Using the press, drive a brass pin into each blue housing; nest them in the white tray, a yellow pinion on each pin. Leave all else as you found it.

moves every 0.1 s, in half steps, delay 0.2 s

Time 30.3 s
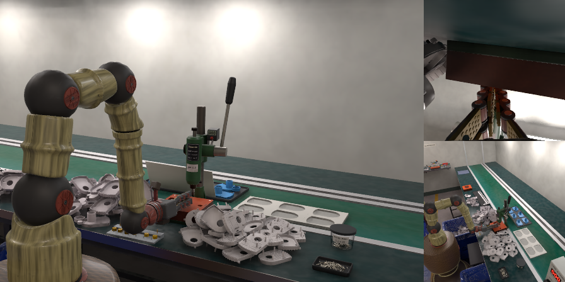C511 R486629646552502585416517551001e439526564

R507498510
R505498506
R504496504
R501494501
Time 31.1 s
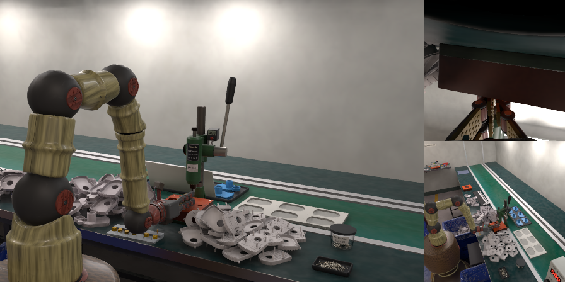C511 R487629648552502585416517551001e439527565

hold
hold
R500494497
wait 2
R500494497500500500510
R500494497500500500508
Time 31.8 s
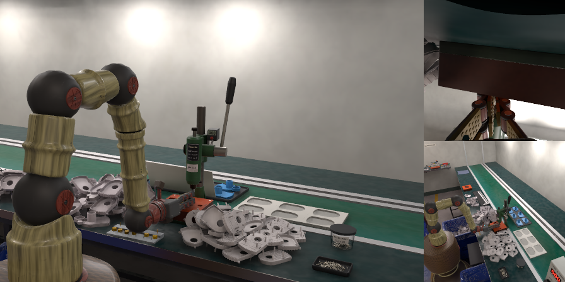C511 R487629648552503585416517551001e439526565

hold
hold
hold
hold
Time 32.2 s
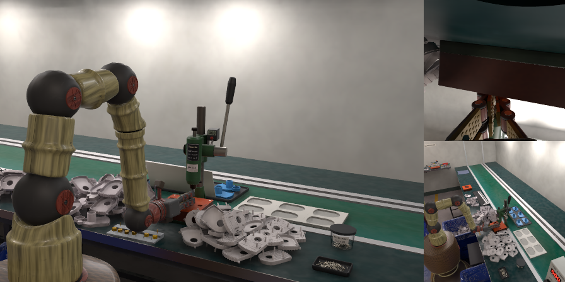C511 R487628648552503585416517551005e439526565

hold
hold
hold
hold
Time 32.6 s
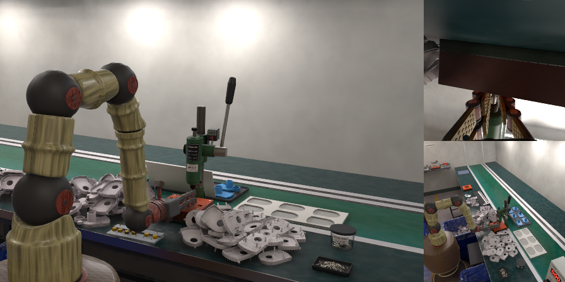C511 R487628648552503585416517551014e439526565

hold
hold
R502498496
hold
hold
R500496497
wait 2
R489490483
R479482468497500497530
R463464463482496484500
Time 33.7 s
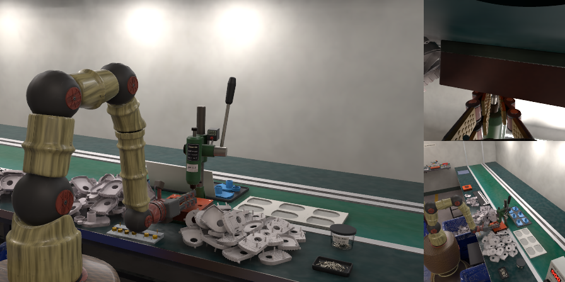C511 R487629648552503585416517551014e439525564

R455450468464490470500
R450438478452484463500
R450436481446480460500
R451436485445478458500
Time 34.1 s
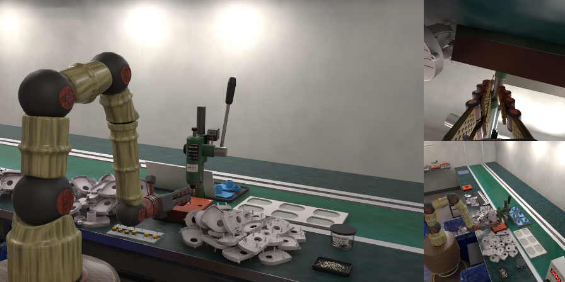C511 R478620641549512587418540540020e432512554

R451438485445474458500
R452440490448470458500
R455440493451466458500
R456444503451464458500
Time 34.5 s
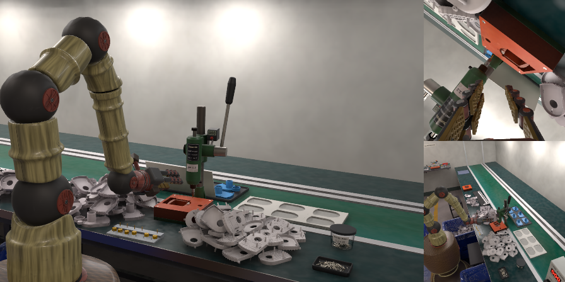C511 R469610639542530586428569511044e422493535

R460444513454462459500
R462450524456458459500
R466452537458456460500
R472460556461456460500
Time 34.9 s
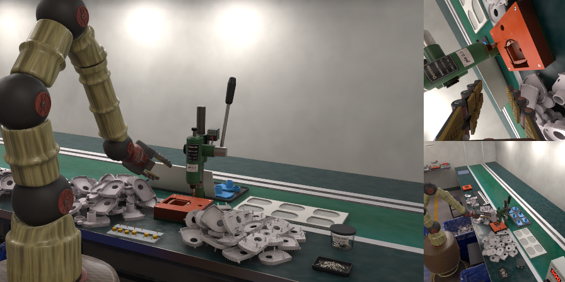C511 R460599640532548582454583469044e416484521

R477464573463454460500
R484474591468454462500
R492478603472456464500e515516576
R495486600476460468500
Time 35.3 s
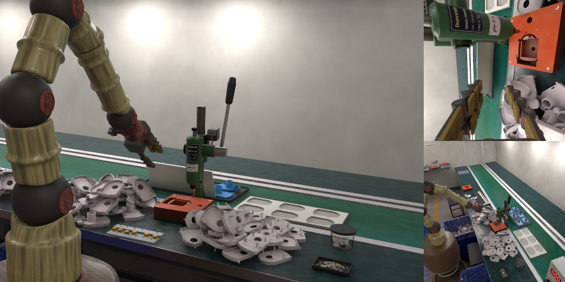C511 R455592653523562575492578438044e417482526

R492486592480464472500
R494484590483466475500
R493486599481462474500
R494488609481458471500
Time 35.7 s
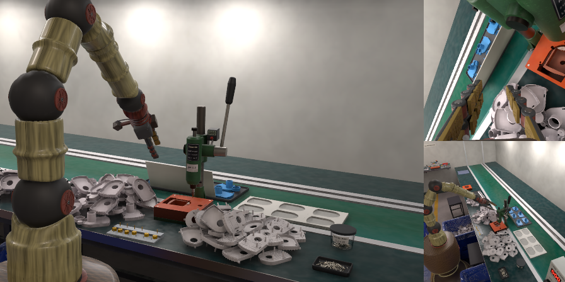C511 R454589673518571568527563427044e420485542

R497488615481456471500
R498490613480456472500
R497494612480454472500
R497504609483452472500
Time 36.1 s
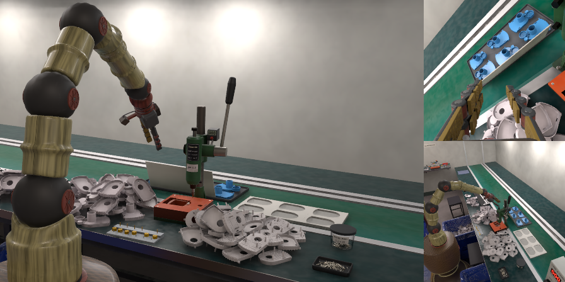C511 R453588696513578561558544432044e423494562

R496518605484450474500
R498534598485450475500
R499552591487450477500
R500568579489450480500
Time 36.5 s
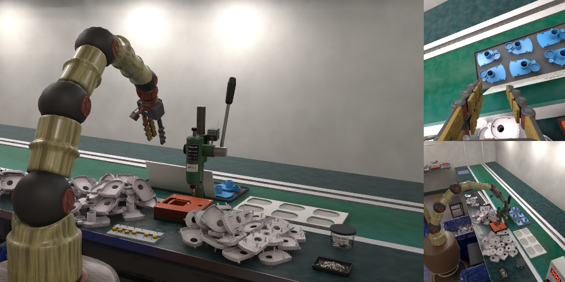C511 R452590719509584553585522452044e426511584

R500584565491452484500
R501592551493456487500
R501594534496464490500
R502582523500472492500
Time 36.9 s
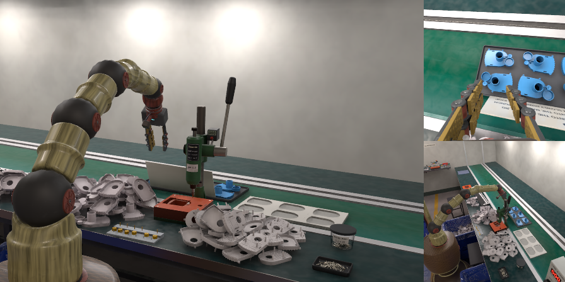C511 R452606735503588547598506482044e429534601

R501560513500480494500
R501536504502488496500
R500514500501494499500
hold
